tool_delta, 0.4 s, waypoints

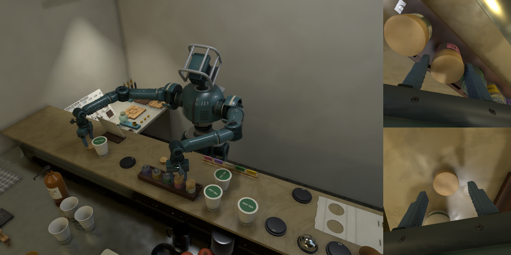R -672 1000 1272, 1 100 1, 14 -1 99, 66. L -87 979 920, 1 100 2, -100 1 -5, 57. Base. Camera 1063, -1 58 81, 100 2 0

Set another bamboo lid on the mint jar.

R500500500 L475496464500500500500 B500500500
